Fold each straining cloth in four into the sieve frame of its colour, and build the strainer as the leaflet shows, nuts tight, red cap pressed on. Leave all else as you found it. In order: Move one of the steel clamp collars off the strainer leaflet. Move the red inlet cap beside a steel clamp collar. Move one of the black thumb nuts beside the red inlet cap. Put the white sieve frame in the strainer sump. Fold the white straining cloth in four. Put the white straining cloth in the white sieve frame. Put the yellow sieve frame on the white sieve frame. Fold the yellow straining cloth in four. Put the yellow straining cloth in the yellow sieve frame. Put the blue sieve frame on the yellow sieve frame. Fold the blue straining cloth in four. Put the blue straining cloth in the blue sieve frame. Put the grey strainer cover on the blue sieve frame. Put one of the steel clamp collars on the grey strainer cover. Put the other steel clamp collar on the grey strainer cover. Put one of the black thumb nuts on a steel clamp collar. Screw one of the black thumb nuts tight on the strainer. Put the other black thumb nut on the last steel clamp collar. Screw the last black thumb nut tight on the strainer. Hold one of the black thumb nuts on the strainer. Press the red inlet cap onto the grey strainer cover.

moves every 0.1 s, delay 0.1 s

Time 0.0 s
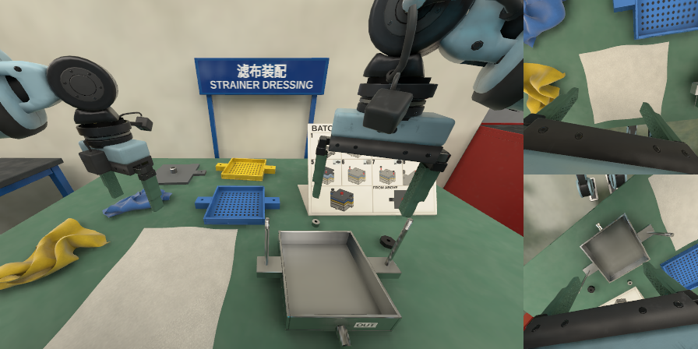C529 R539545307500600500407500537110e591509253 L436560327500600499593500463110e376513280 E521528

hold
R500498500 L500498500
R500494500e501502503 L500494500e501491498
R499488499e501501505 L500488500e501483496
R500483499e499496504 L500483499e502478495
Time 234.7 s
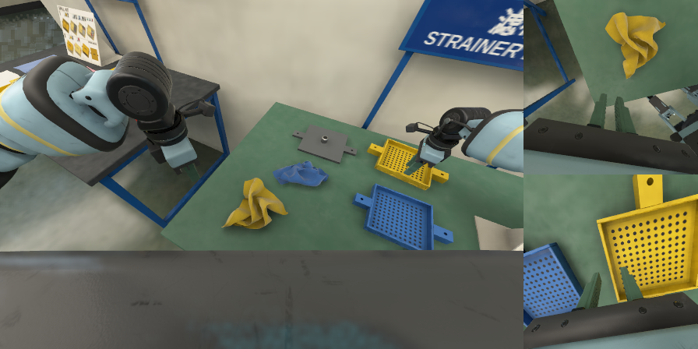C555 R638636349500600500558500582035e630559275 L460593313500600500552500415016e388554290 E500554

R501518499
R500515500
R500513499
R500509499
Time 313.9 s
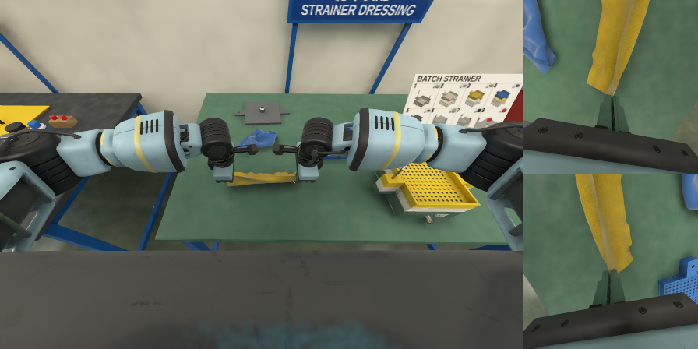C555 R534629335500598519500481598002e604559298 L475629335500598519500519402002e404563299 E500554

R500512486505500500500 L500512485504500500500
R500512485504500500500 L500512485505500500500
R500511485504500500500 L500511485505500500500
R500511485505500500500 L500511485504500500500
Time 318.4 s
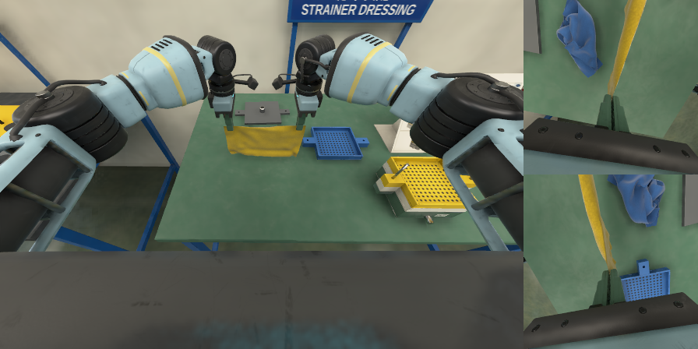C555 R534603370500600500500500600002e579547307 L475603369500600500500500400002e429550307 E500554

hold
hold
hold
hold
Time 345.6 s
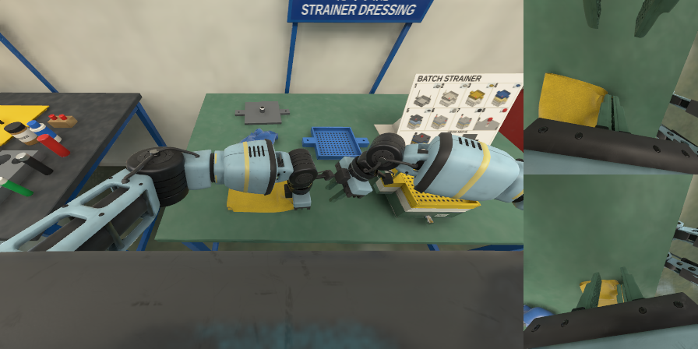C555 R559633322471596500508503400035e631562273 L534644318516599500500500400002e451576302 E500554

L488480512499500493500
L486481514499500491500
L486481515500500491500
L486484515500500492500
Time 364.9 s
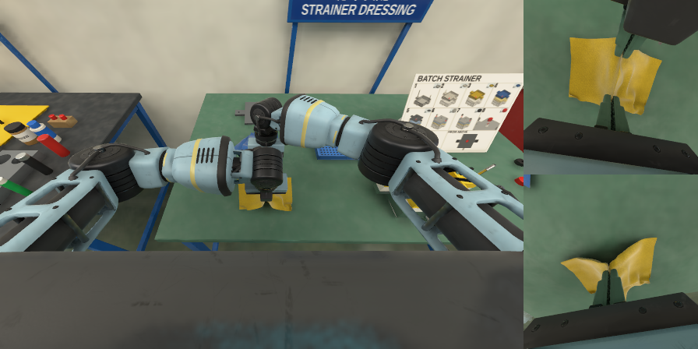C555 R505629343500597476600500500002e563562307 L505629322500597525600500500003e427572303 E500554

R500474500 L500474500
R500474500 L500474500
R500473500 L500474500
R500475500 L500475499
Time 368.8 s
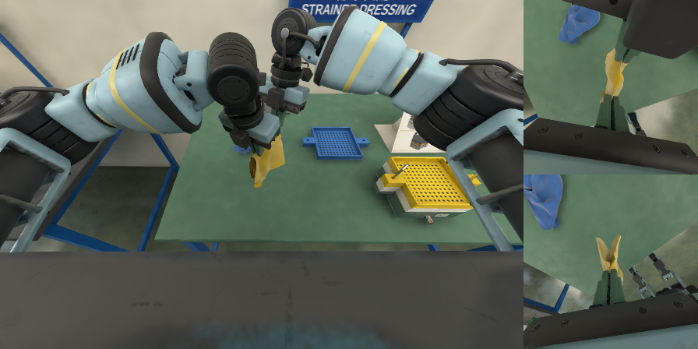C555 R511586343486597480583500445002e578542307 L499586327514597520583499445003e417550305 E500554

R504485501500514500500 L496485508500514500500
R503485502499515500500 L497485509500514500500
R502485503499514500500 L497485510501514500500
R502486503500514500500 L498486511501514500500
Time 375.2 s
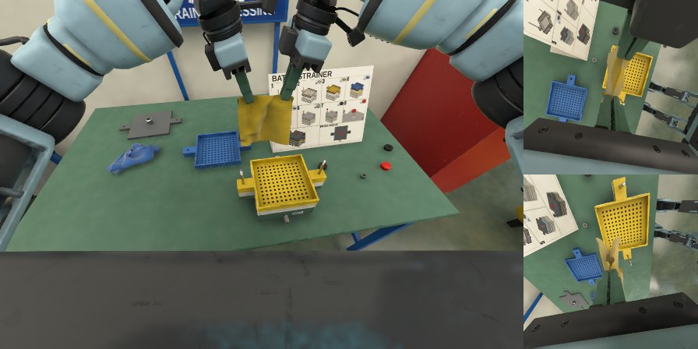C555 R515562348475597496517500402002e587530304 L495563345525597504517500401003e421539306 E500554

R505508518 L505508518
R507510523500499500500 L507510523500499500500
R508512528 L509512527
R509515530 L509515529501499500500
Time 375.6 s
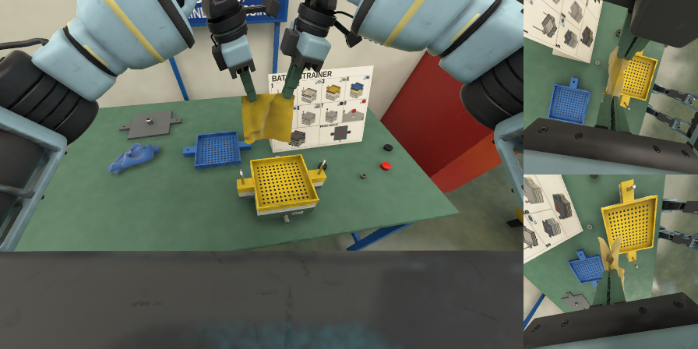C555 R518566356475597495518500402002e582532305 L497566353525597504518499402003e428540307 E500554

R508519527501499500500 L508519527501499500500
R506523523 L507523522
R505527517 L505527517
R504531513 L504531512
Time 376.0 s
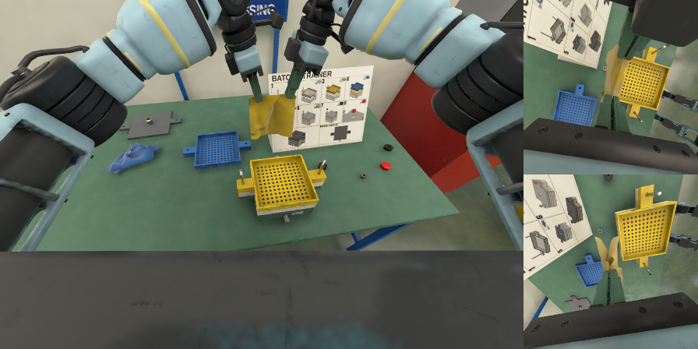C555 R521575367475597495519500402002e577536307 L501575364525597504519499402003e436543308 E500554

R503533509 L503534509
R502535506 L502535506
R501532505 L501531504e501512500
R501525504 L501525503
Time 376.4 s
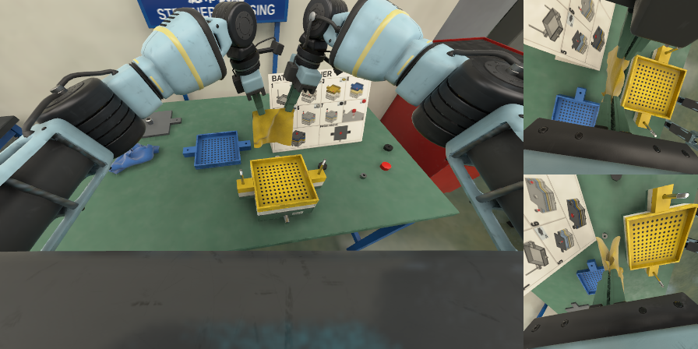C555 R522590370475597495519500402002e576544307 L502590367525597504519500402003e438550308 E500554

R500517502 L501517503
R500512501 L501512501
R500505501 L500505501
hold
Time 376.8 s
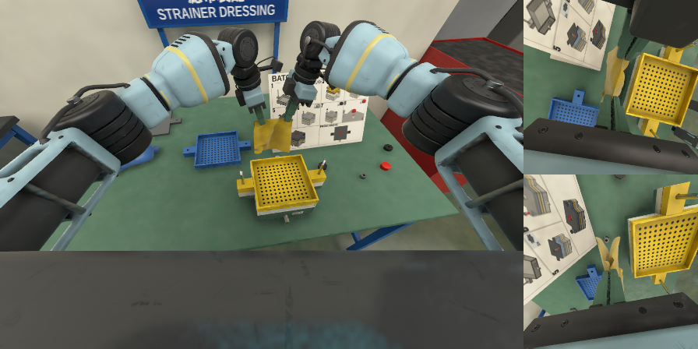C555 R522596371475597496519500402002e575546308 L502597368525597505519500402003e438552308 E500554

hold
hold
hold
R501501496 L501500496
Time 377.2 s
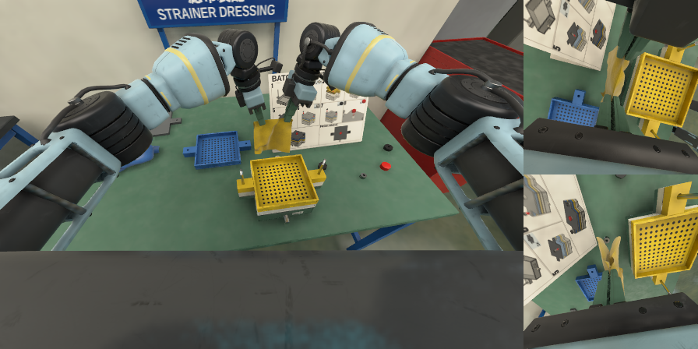C555 R522597372475597496519501402002e575547308 L502597369525597505519500402003e438553308 E500554

R502501493 L501501493
R502502489 L502502489
R502502485501500500500 L502502485501499500500
R503503482 L502503482
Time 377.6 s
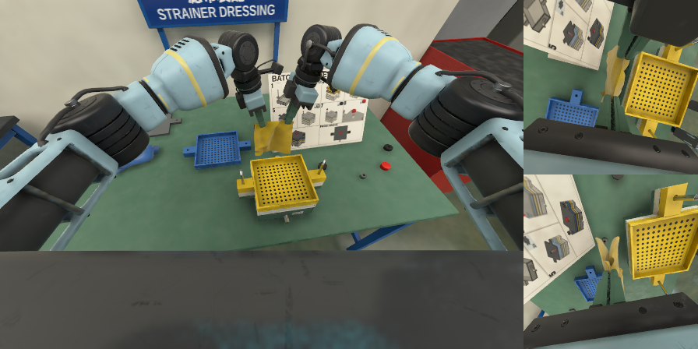C555 R523597368475597496519501402002e582547306 L503598365525597505519500402003e434554308 E500554

R503503480501500501500 L503503480501500500500
R503504479501500501500 L504503479501501500500
R504504479501500500500 L504503479501500501500
R504504479502500500500 L504504480502500501500
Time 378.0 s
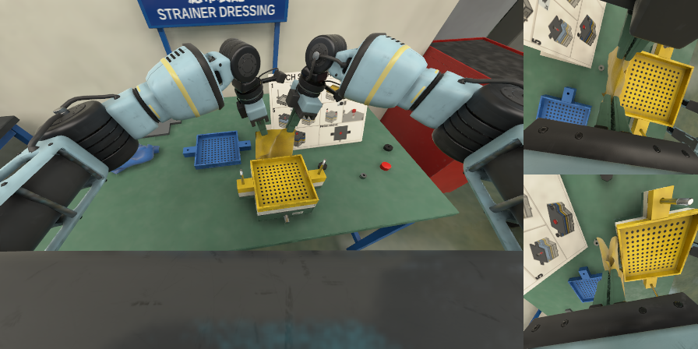C555 R524599359475597498519503402002e592548304 L504599356525597507519502402003e428557307 E500554

R503505480 L503505480503500500500e488502498
R503507480502500501500 L503507480503500500500
R503508481504500501500 L503507481503500501500
R503509481505500501500 L503509482504500501500
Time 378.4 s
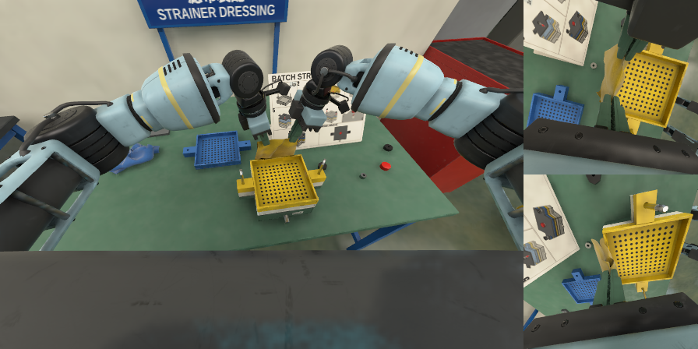C555 R526601350474597502519507402002e601550300 L506601347524596512520507402003e424559306 E500554

R503509482505500501500 L503509483505500501500
R503510483505500501500 L503510482505500500500
R503510483505500500500 L503510482505500500500
R503510482504500500500 L503511483505500501500
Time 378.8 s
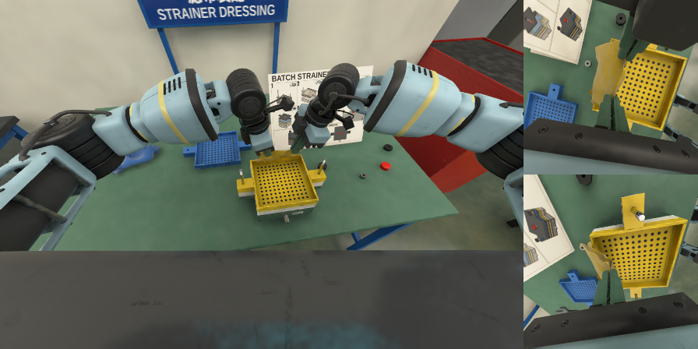C555 R527605344473596509519514403002e607552297 L507605340523596518520514403003e422561305 E500554

R503511482504500501500 L503511483504500501500
R504512483504500501500 L503511483504501501500
R503511483504500501500 L503511483504501501500
R502511483504500500500e510503493 L503512483504500501500
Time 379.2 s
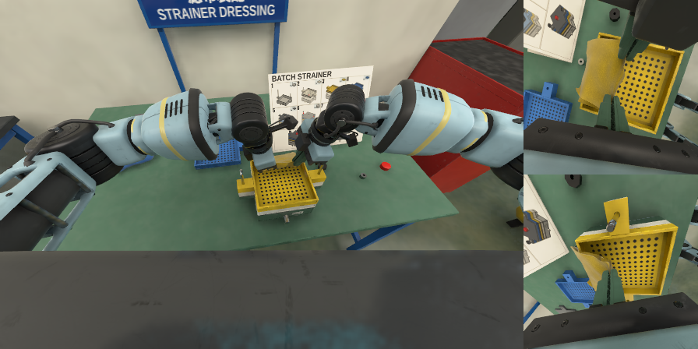C555 R528610336472595515519521404002e612554293 L508610333522594524519520404003e420564304 E500554

R503512483503500500500e509503493 L503512483e501505500
R503512483502500500500e509505493 L503511483502500500500e501504499
R503512483e508506493 L503511483502500500500
R503513482501500500500e508506493 L503513482
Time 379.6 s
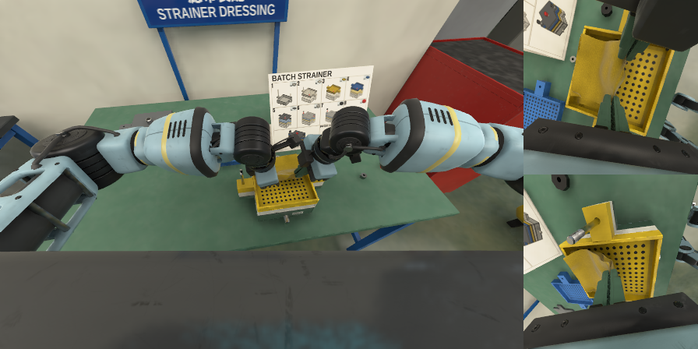C555 R530615327472594520519526405002e617556289 L509615324521593529519525405003e421567304 E500554

R503513483 L503513482
R503510486501500501500 L502510485501500500500
R502509488 L502509488
R501506491500500500500 L502506492
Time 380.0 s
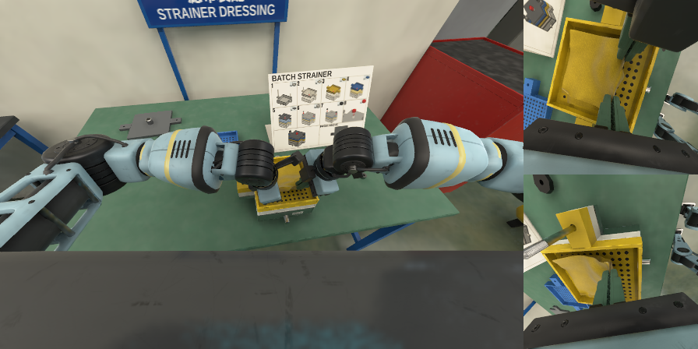C555 R531620320471593521518527406002e620559286 L510620317521593530519527406003e422571303 E500554

R501504494 L501504495
hold
L500501499
hold
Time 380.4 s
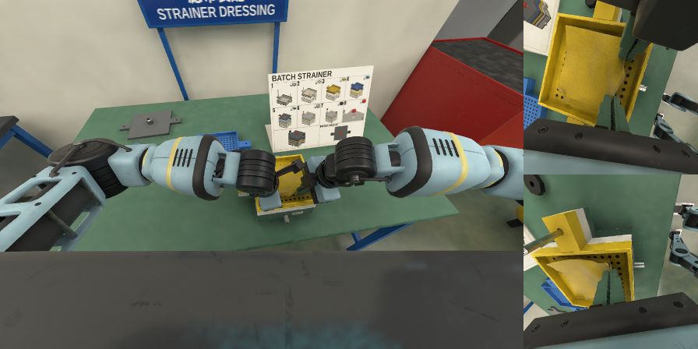C555 R531622318471593521519527406002e620560286 L511622315521593530519526406003e422571303 E500554

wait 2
R501500500 L501500500
R502500500 L502500500
R502501500 L502500500
R502501500 L502500500
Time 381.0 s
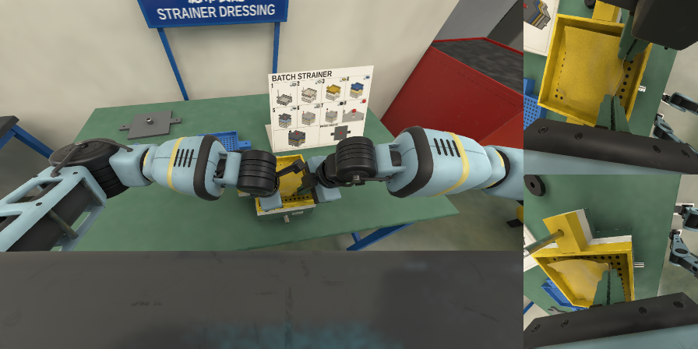C555 R532622318471593521519527406002e621560285 L511622315521593530519526406003e423572303 E500554

hold
hold
L500501500
hold
hold
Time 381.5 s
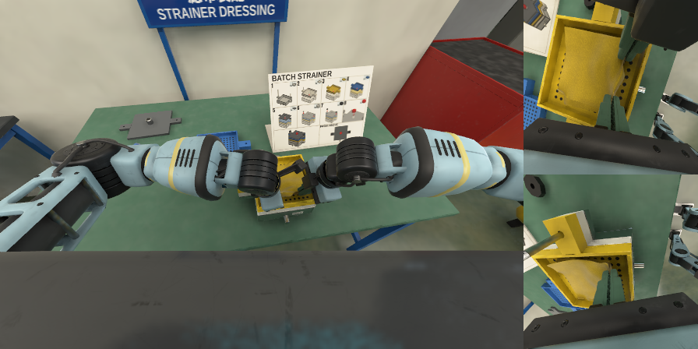C555 R532622318471593521519527406002e621560285 L512622315521593530519526406003e423572303 E500554

R500500500500500500514 L500499500500500501513
hold
L500500500
hold
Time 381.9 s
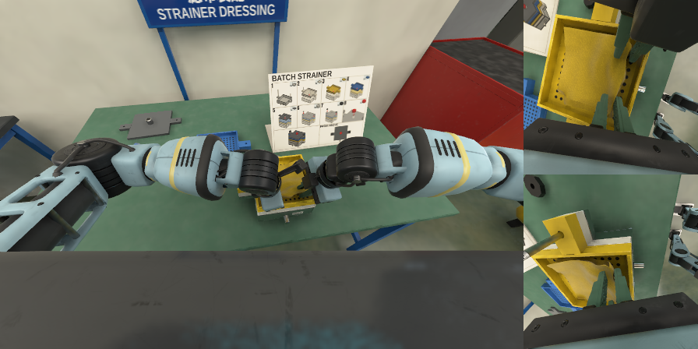C555 R532622318471593521519527406016e621560285 L512622315520593530519527406016e424571303 E500554

hold
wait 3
R501498498 L501498498
R501495496 L501495496
R501491494499500500500 L501491494499500499500
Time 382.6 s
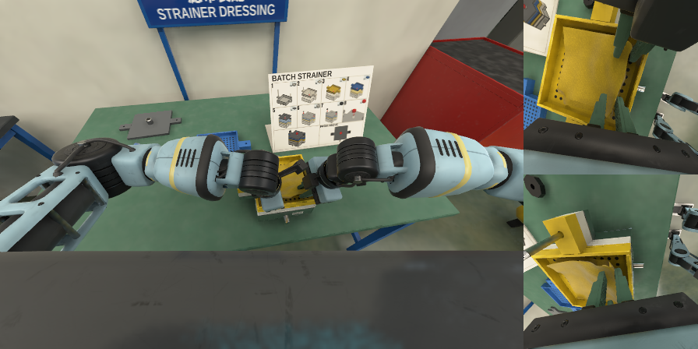C555 R532621317471593521519527406016e621560285 L512621314520593530519527405016e424571303 E500554

R501488493497500499500 L501488494497500499500
R501485494495500499500 L501485494495500499500
R500482495493500499500 L501483495494500499500
R500481497493500499500e498486504 L500481497494500499500
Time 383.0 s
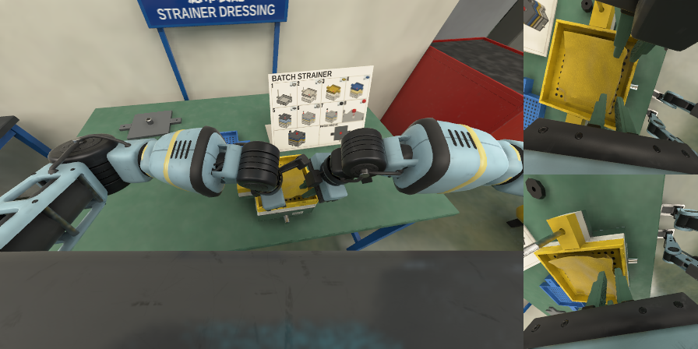C555 R533614315473595515519520404016e622556285 L512615312522594524519520404016e424569304 E500554

R500481499494500499500 L500481499494500499500
R500481500495500499500 L500481500494500499500
R500482501495500500500 L500481501494500500500
R500481502495500500500 L500480502495500500500
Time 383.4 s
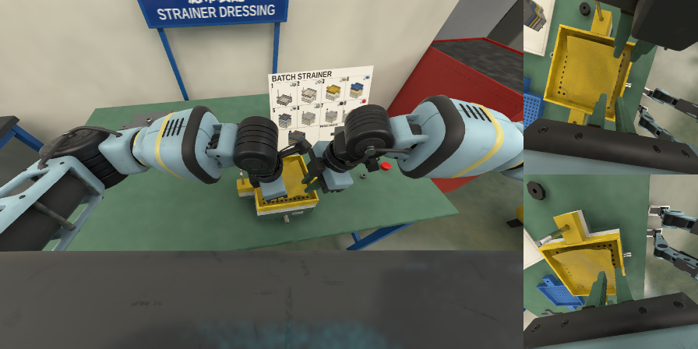C555 R533607315473596508519513403016e621552287 L512607312523596517520512403016e423566304 E500554

R500481501494500499500 L500481501495500499500
R499483501495500499500 L500484501495500499500
R499487500496500499500 L499487501496500500500
R500491500 L500491500
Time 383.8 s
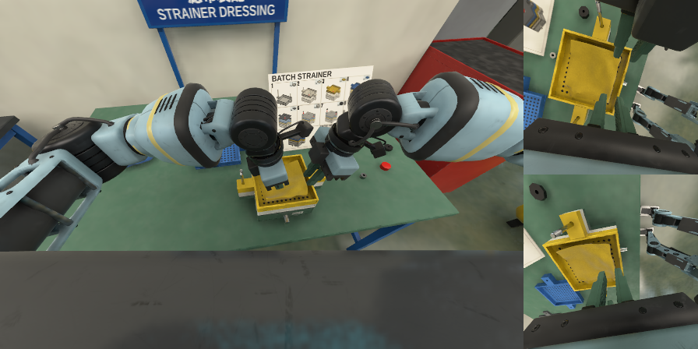C555 R533599315474597500519505402016e619548288 L512599312524597509520504402016e424562305 E500554

R501494501499500500500 L501494500499500500500
hold
hold
R500500500
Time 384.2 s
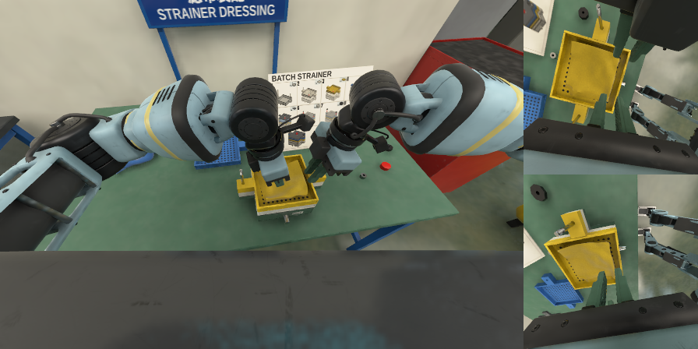C555 R533597315474597499519504402016e619547289 L512598312524597508520504402016e424561306 E500554

hold
L499499500
R501497502500498499500 L496497501499501500500e496495500
R503494505500497498500 L492494502499501501500
R505490509501495496500 L486490504499501503500
R507487512501493495500 L481487505498501505500
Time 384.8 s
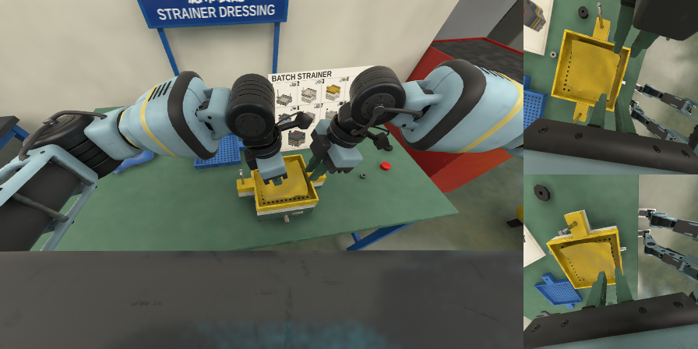C555 R534596317477597498522504403016e618546289 L510596313522597507519503402016e422559306 E500554

R510483516501492494500 L477484506497501506500
R511483517501491494500 L475483507497501506500
R509484515501492494500 L478483506498501505500
R507487512501494495500 L482487505498501504500
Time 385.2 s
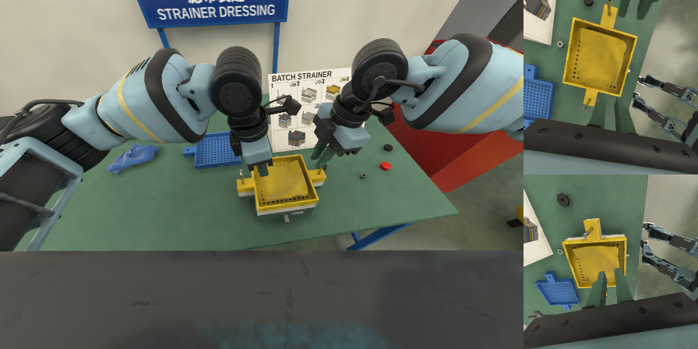C555 R538589324485599498535503406016e614541292 L500589316515599503517501401016e417553305 E500554

R505490509501496496500 L487491504499501503500
R504494505501497497500 L492494502499501502500
hold
R501500501 L499499500500500501500
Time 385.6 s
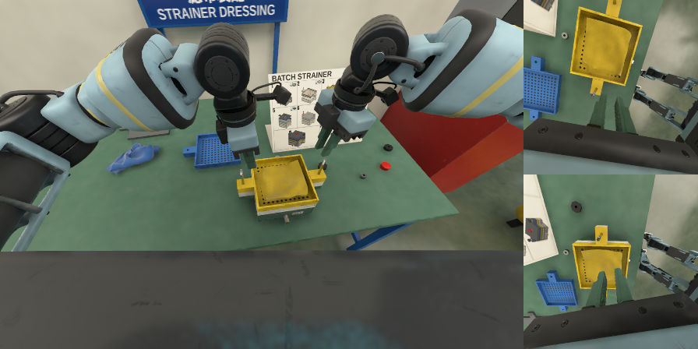C555 R540585327491600498540502408016e613539293 L495585317511599501516499401016e416551305 E500554

hold
R500500500
hold
B500503502
B499508504
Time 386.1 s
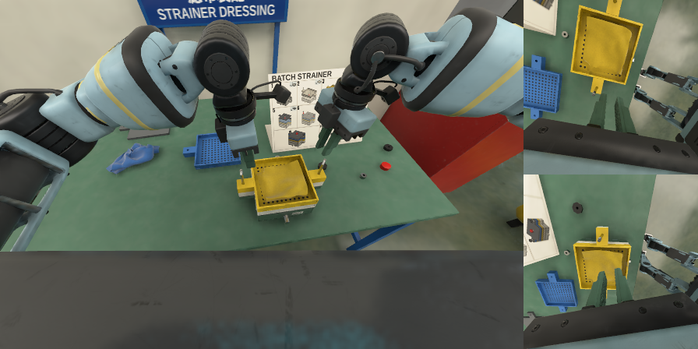C555 R540585327491600498540502408016e612539293 L495585317510599501516500401016e415551305 E500554

B498514507
B498520510
B497525512
B496529514
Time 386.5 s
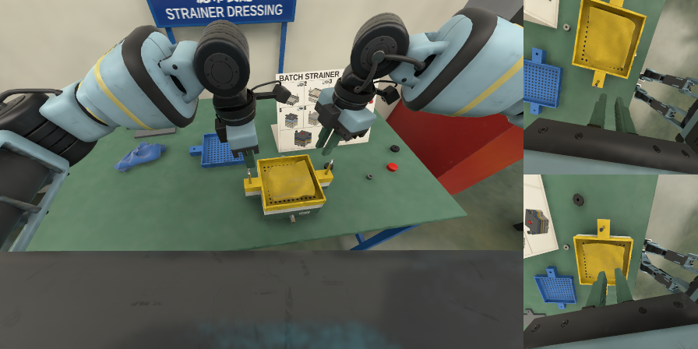C555 R540585327490600498540502408016e611539293 L495585317510599501516500401016e414551304 E500554

B496532516
B496534517
B496535518
B496535518
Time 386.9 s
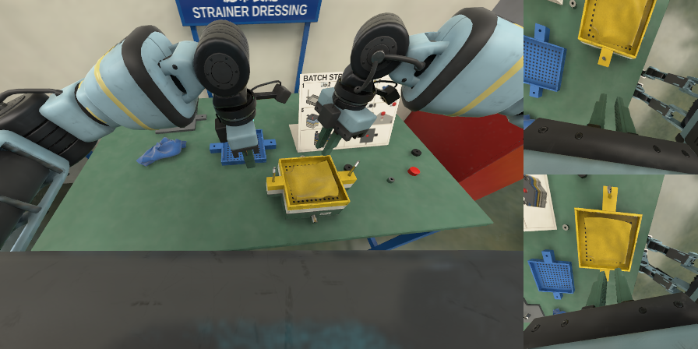C555 R540585327491600498540502408016e610539293 L495585317510599501516500401016e413551304 E500554

B496535517
B496533516
B496531516
B496527514
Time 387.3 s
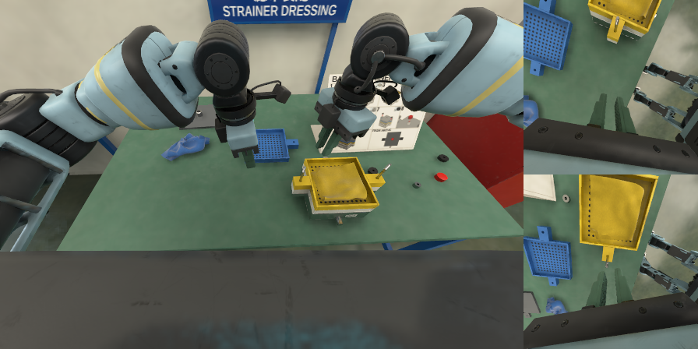C555 R540585327491600498540502408016e613539293 L495585317510599501516500401016e416551305 E500554

B497523512
B498518509
B499513506
B499507503
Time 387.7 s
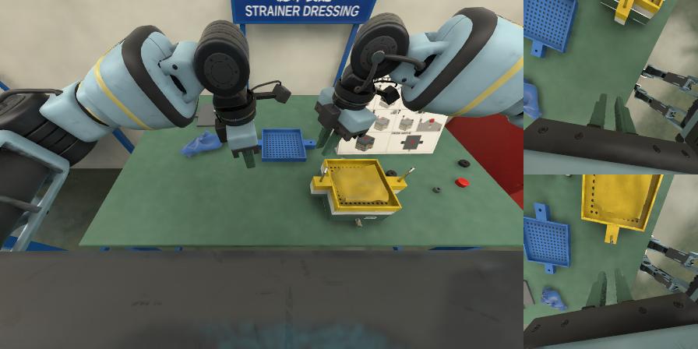C555 R540585327491600498540502408016e613539293 L495585317510599501516500401016e416551305 E500554

hold
hold
hold
hold
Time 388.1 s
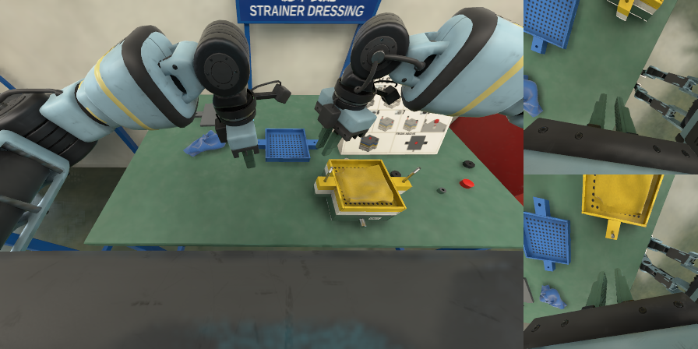C555 R540585327491600498540502408016e613539293 L495585317510599501516500401016e416551305 E500554

hold
hold
hold
R499502504500502500519 L495501502500501501529
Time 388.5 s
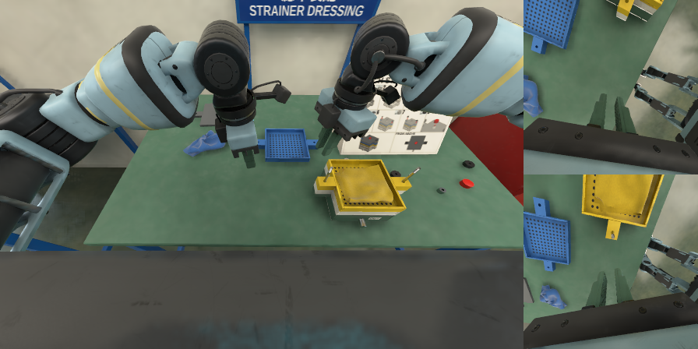C555 R540585327491600498540502408016e613539293 L495585317510599501516500401016e416551305 E500554

R497505509500505499500 L489503504500502501500
R495508515500508498500 L482506507500503502500
R493511520500510497500 L477507510500504502500
R493513525500512497500 L471508512500504503500
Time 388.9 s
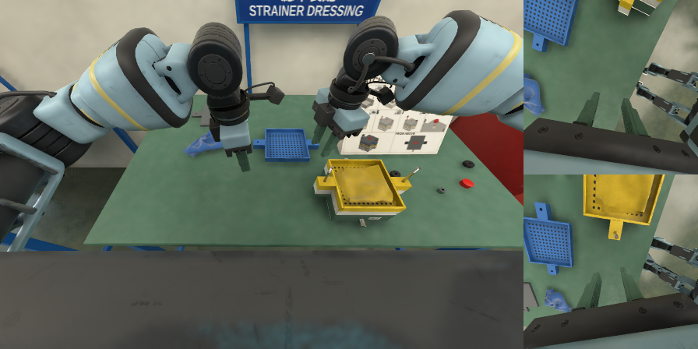C555 R539587330492600499534502406035e610540294 L491586319508600501513500401045e413552304 E500554

R492515528500514497500 L468509513500505504500
R491516529500514497500 L468510514500505504500
R491517528500513497500 L468510516500505503500
R492519527501511498500 L469510517500504503500
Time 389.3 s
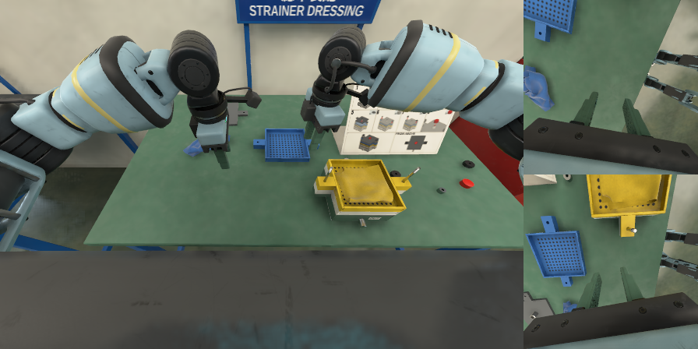C555 R535593342496600499515500401035e601542300 L477590324504600500506500400045e404553300 E500554

R493522526501509498500 L470511518500503502500
R495526525501506498500 L472512520500502502500
R495529523501504499500 L473512521
R496532522 L475513523501501501500
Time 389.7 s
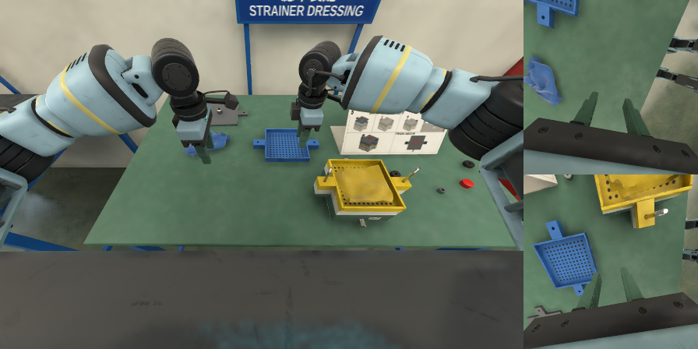C555 R532605355500600500500500400035e589548305 L463595333500600500501500400045e396556296 E500554

R496533522 L476513524e492500495
R496533522 L477513524500500500500
R496532521 L476512523
R497529518 L479512520
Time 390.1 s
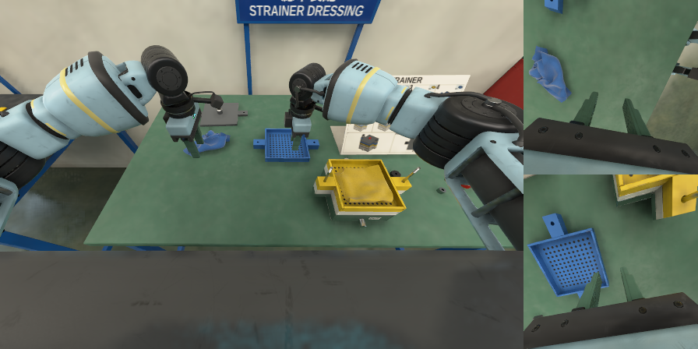C555 R531617363500600500499500400035e582553306 L454600342500600500500500400045e394556295 E500554

R497523515 L483509516
R498516511 L489506512
R499510507 L493504507
R500505503500500500500 L497502503
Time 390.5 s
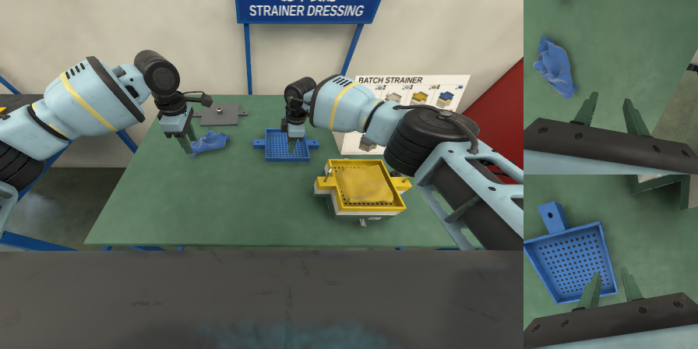C555 R529628370500600500499500400035e571560307 L446605350500600500500500400045e393557294 E500554

hold
hold
hold
hold
R499504500
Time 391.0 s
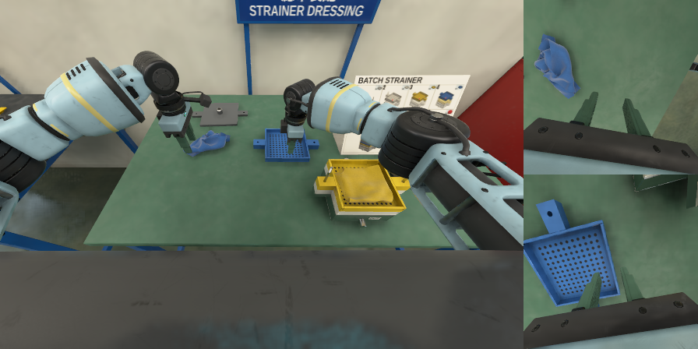C555 R529629371500600500499500400035e571560307 L445605350500600500500500400045e393557294 E500554

R499508500
R500514500
R500518500
R499523499
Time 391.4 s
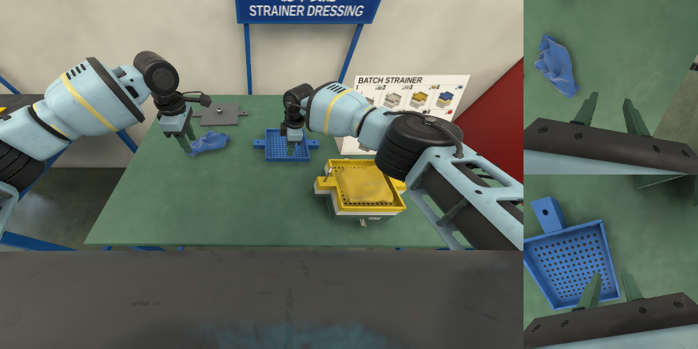C555 R529634370500600500499500400035e569563307 L445605350500600500500500400045e393557294 E500554

R499524500
R500522500
R500518500
R500513500
